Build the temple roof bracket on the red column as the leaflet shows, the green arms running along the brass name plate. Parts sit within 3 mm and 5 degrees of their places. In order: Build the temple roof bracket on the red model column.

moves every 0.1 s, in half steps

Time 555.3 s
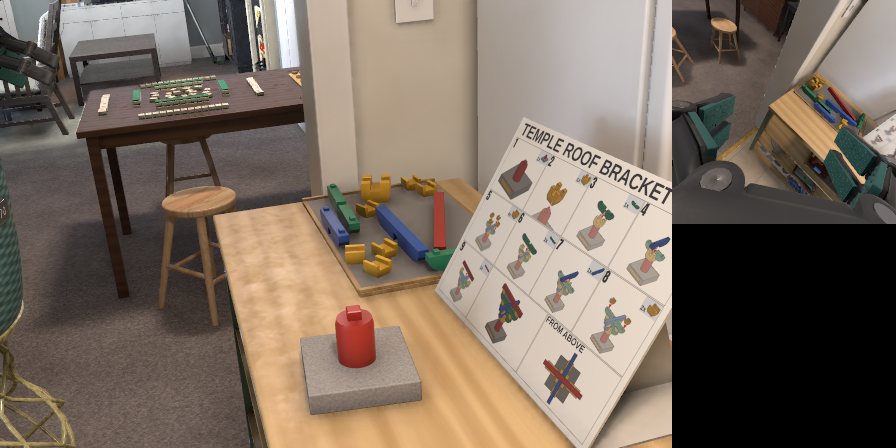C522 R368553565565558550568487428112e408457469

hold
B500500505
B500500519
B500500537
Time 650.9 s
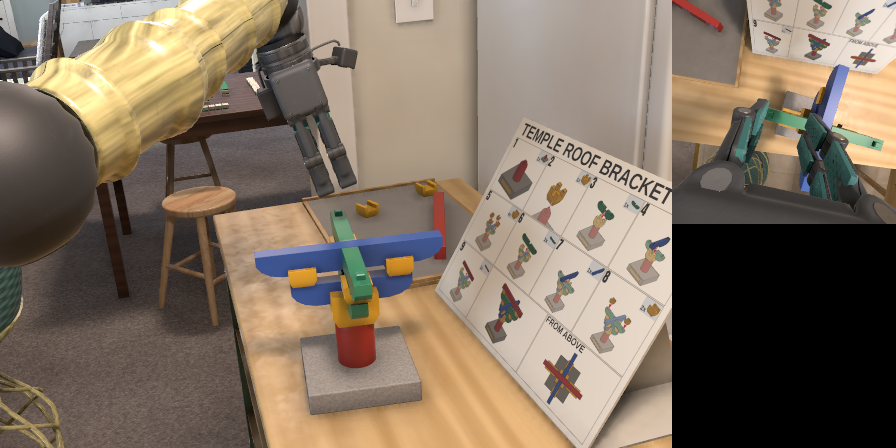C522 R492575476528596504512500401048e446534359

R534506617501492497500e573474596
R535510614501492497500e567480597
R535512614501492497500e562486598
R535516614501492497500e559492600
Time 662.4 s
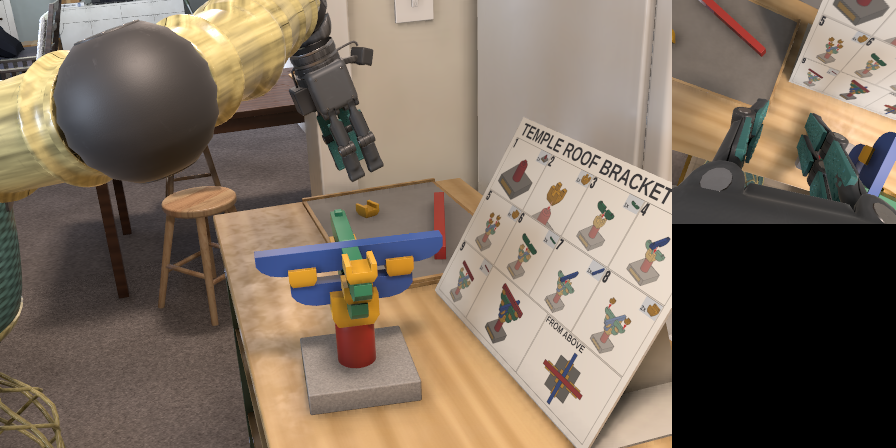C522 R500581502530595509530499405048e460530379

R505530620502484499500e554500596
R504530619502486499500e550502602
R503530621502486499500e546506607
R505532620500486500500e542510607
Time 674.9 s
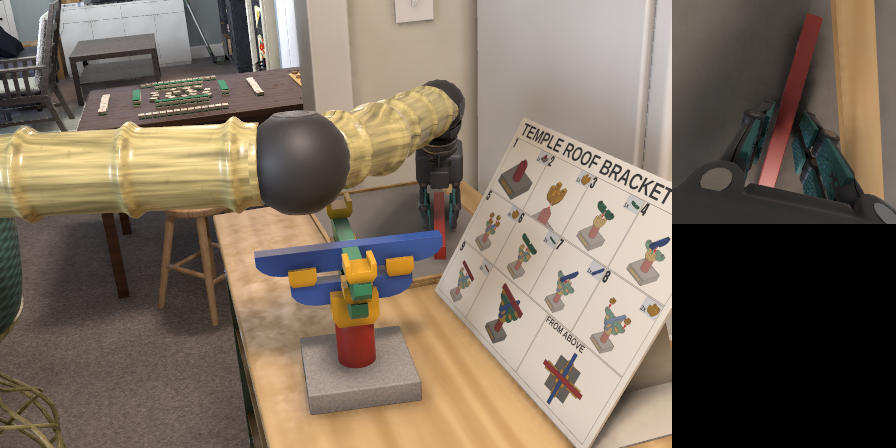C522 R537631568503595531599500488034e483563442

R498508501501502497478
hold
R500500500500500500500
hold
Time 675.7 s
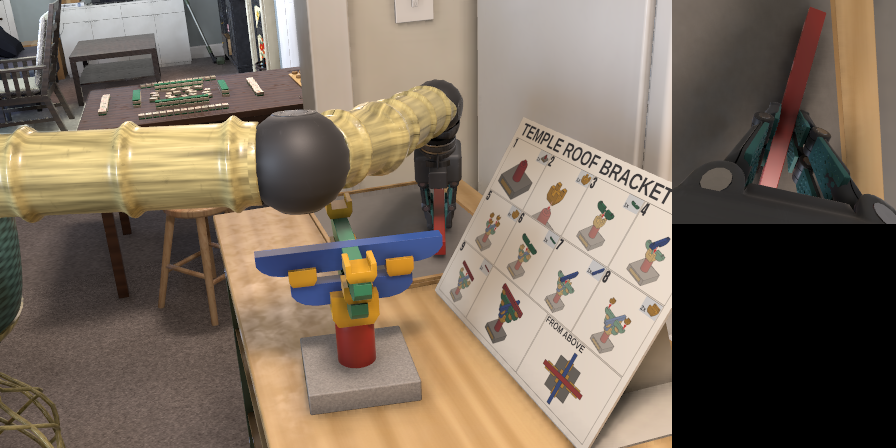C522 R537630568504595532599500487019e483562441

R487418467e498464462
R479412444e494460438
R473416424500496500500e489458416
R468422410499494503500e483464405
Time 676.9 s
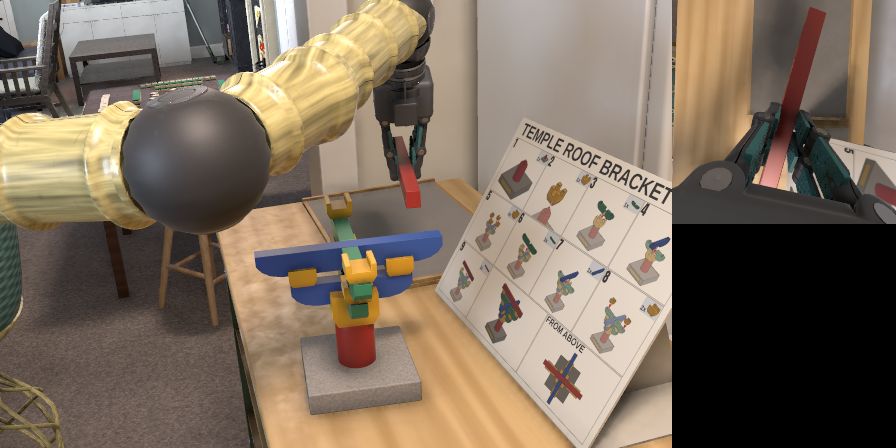C522 R517586511501595532600499501019e466544385

R461460389499490503500
R459462387499490503500
R458466388498490501500
R461468389498492501500
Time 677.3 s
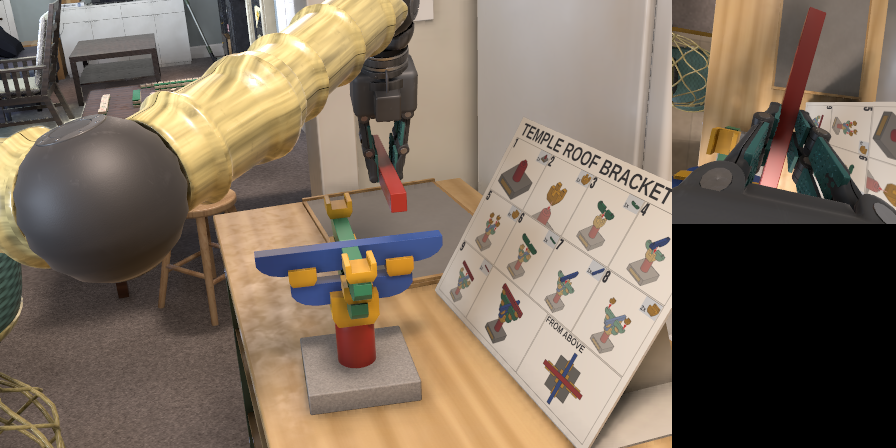C522 R508578487498595532600499508019e453544365

R459472387498494501500e431516421
R459478387498496501500
R462488391
R467500409499498503500
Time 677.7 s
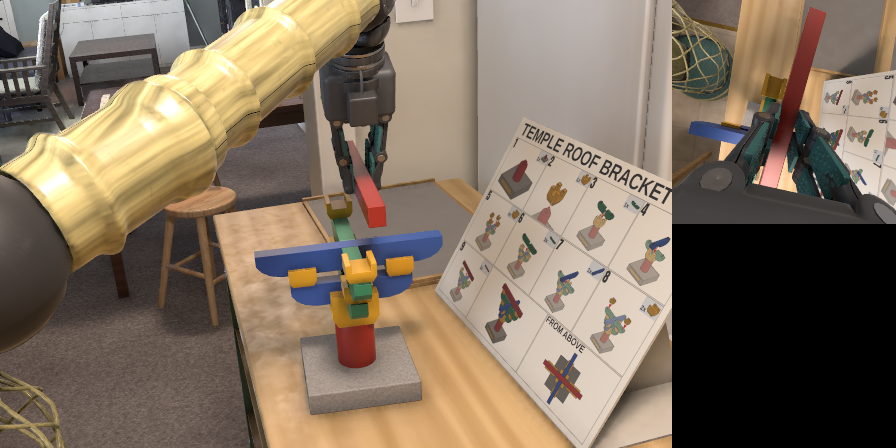C522 R500573463498595532599499511019e436547347

R474510430
R485524460
R493530483
R498522497
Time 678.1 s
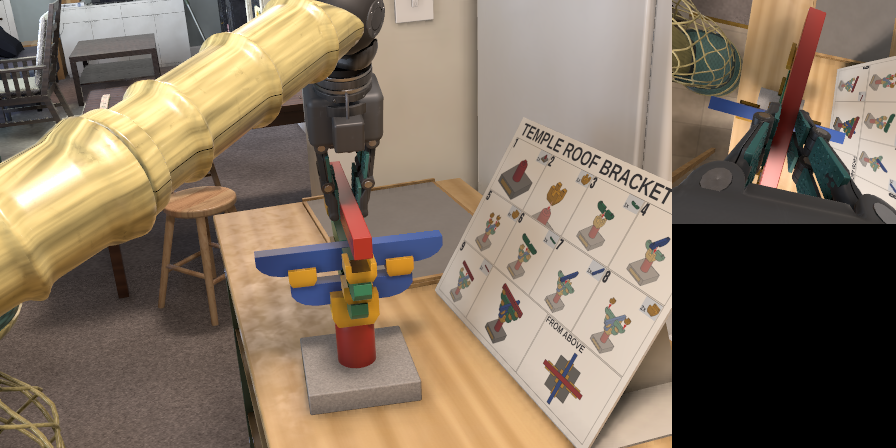C522 R496578452497595532599500512019e428550341

hold
hold
hold
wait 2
R499498503
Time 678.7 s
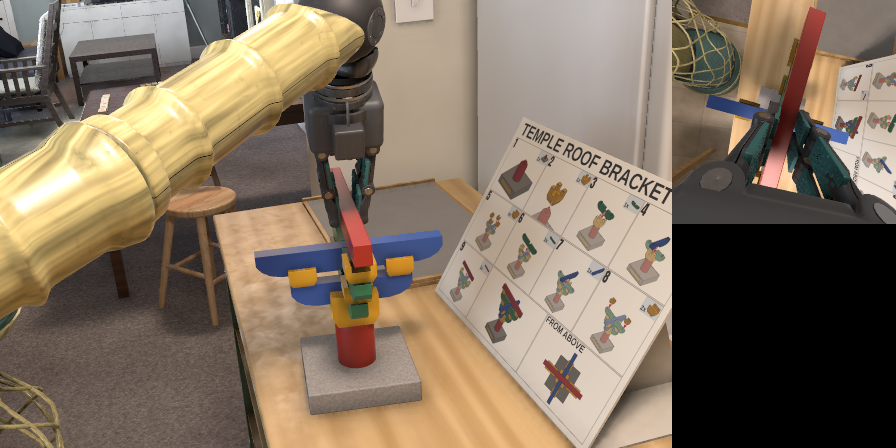C522 R496579452496595531599500512019e428550340

hold
R499498503
R499498503
hold
hold
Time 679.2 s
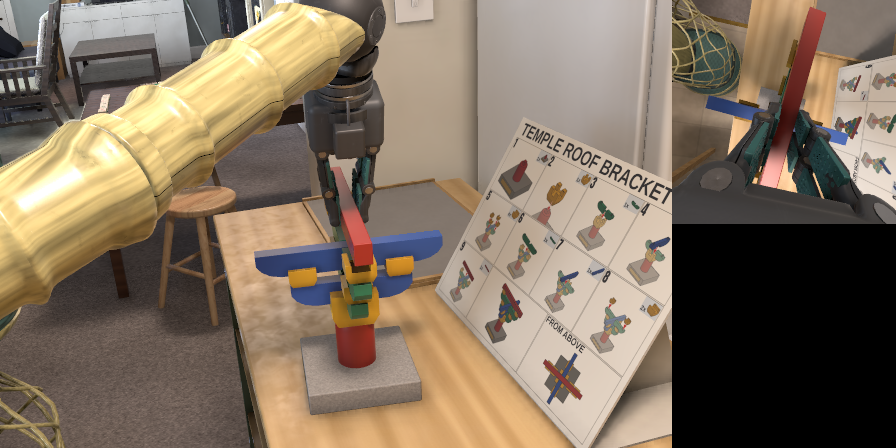C522 R496579453496595531599500512019e428550341

R498502501
R498506501
R498508501
R498506501
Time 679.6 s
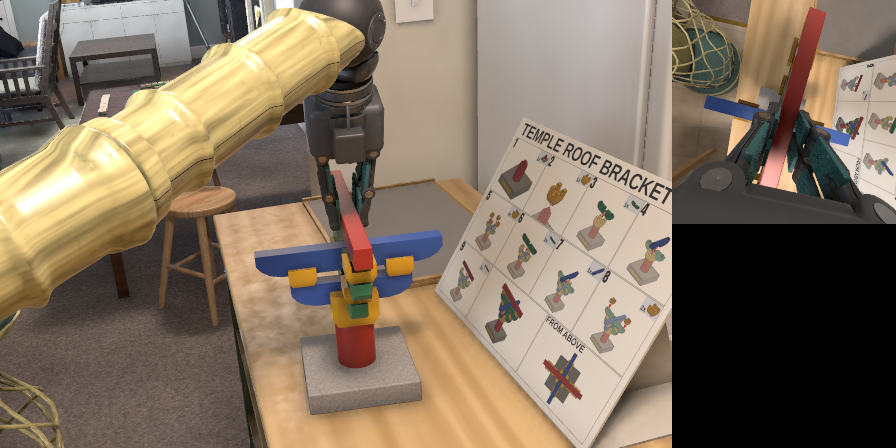C522 R496580453496595531599500512019e428550340

R498506501
R498506501
R498508501
R498508501
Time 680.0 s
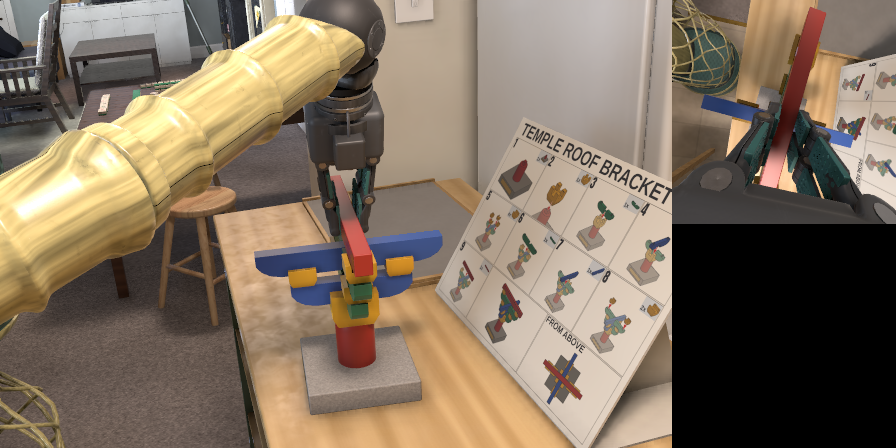C522 R496582453496595531599500512019e428551340

hold
R499500503
hold
hold
hold
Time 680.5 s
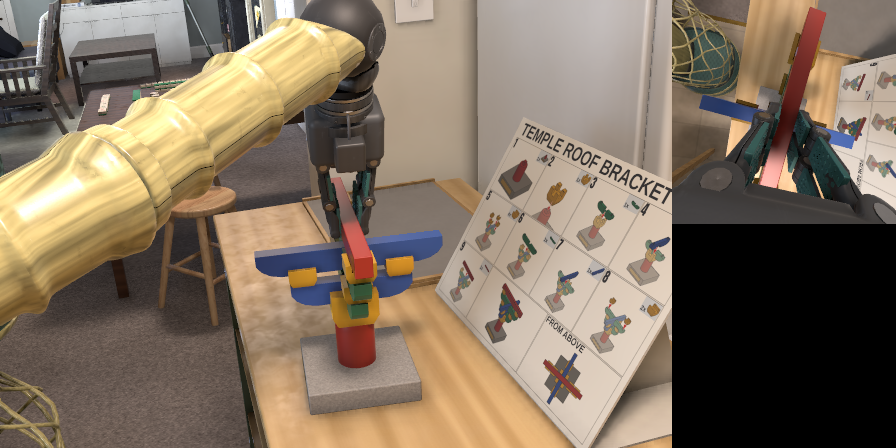C522 R496582453496595531599500512019e428551340

R500498500500500500510
R500498500498500501508
R498500501
R498500501500500500500
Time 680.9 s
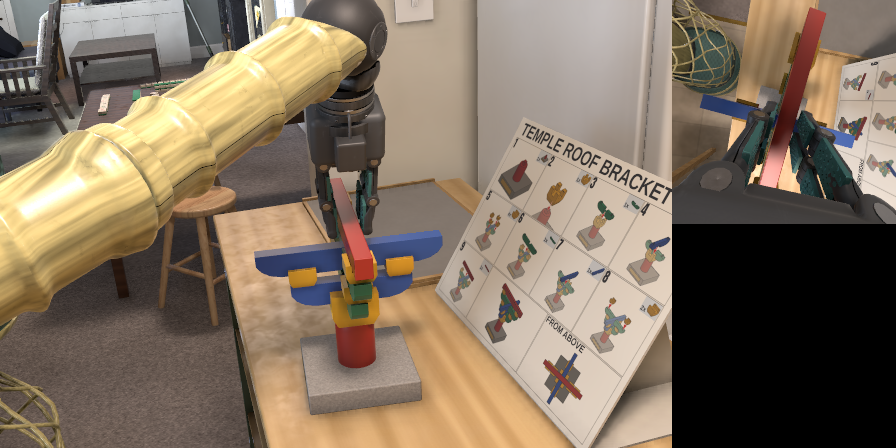C522 R496582453496595531599500512028e428551340

R498492501
R499476503
R501456504500500500504
R498438504
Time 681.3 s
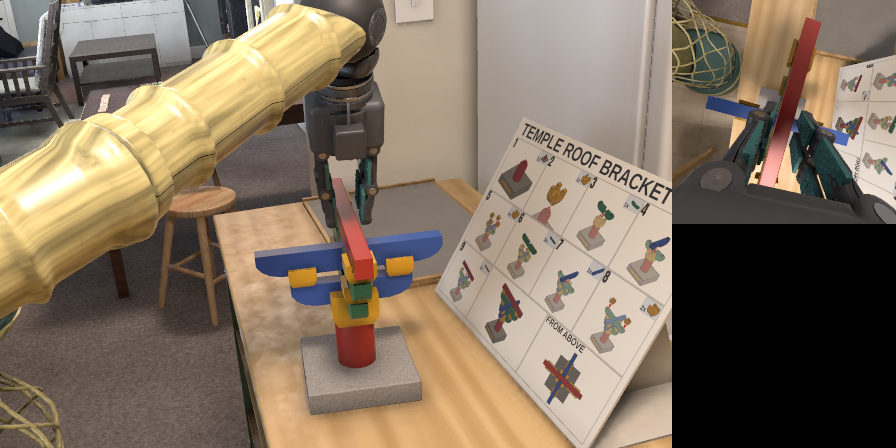C522 R496577453496595531599500512029e428549341

R487426502500500500539e507490507
R468422500e498488501
R446430498500500500540e485484493
R421438498500500500540e474488484
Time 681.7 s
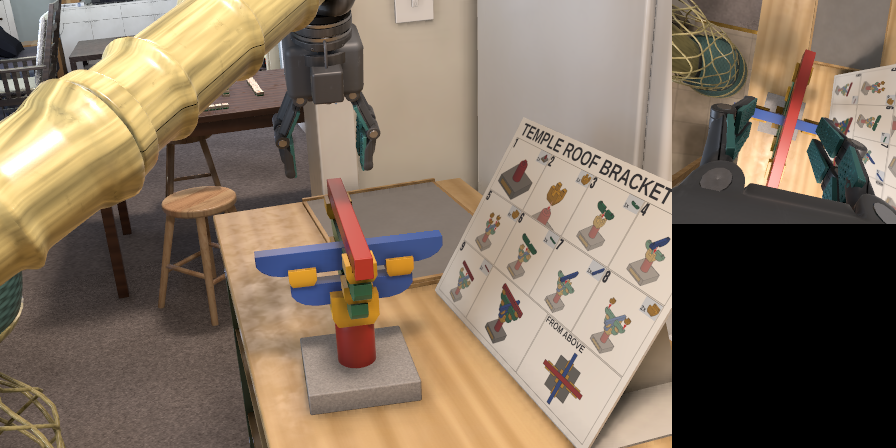C522 R490562452497595531599500511083e427546341

R411452498500500500529e468496478
R417466496e470498481
R433478497
R451486499
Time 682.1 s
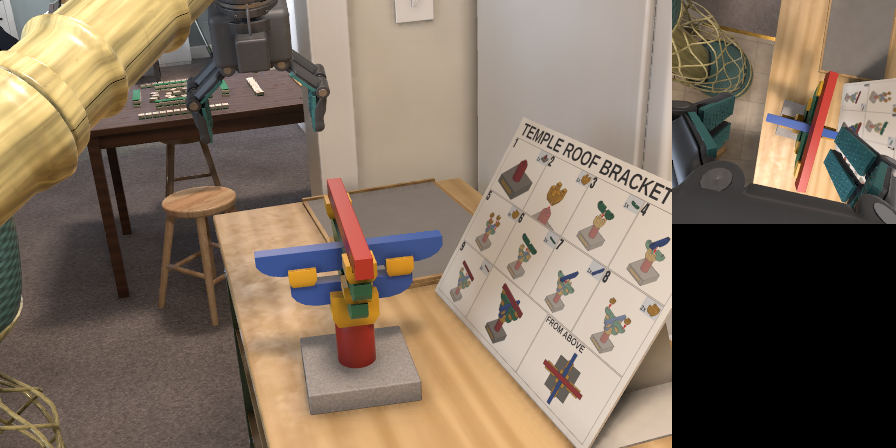C522 R474554452497595531599499511112e421546336

R470492501
R487496502
hold
hold
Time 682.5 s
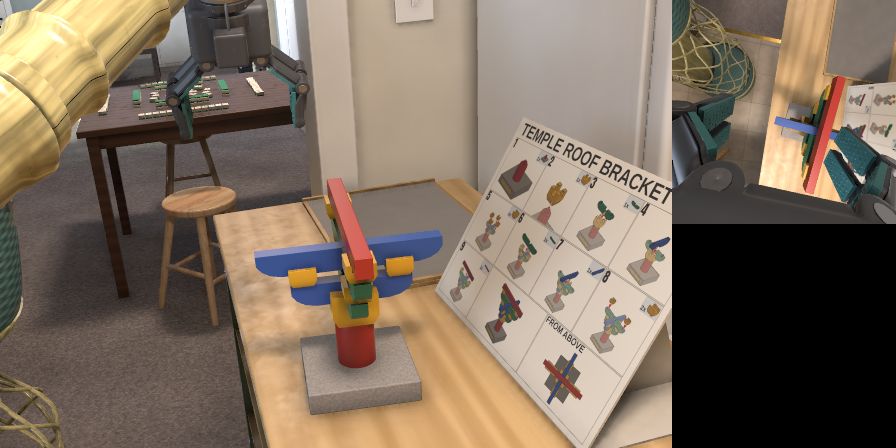C522 R468552452497595532599500511112e420545336

hold
hold
hold
hold
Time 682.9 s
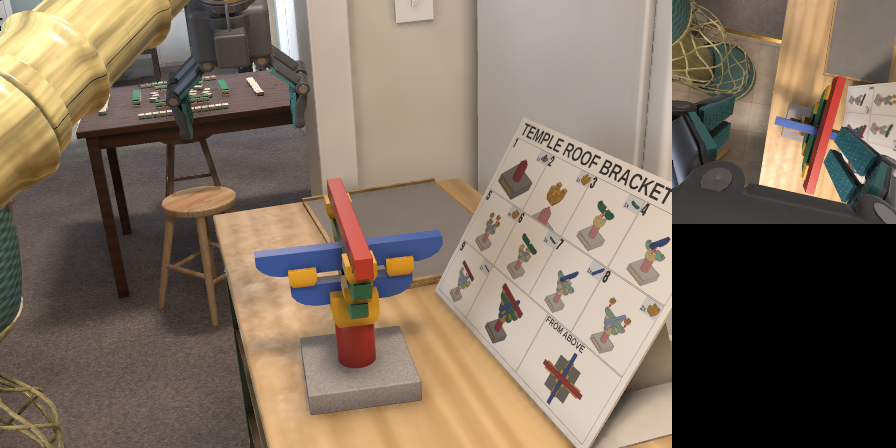C522 R468552452496595532599500511112e420545336

hold
hold
hold
hold
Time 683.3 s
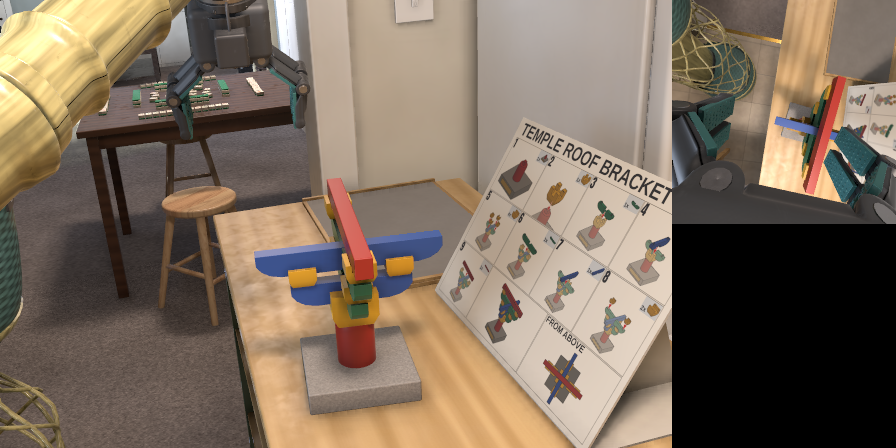C522 R468552452496595532599500511112e420545336

done
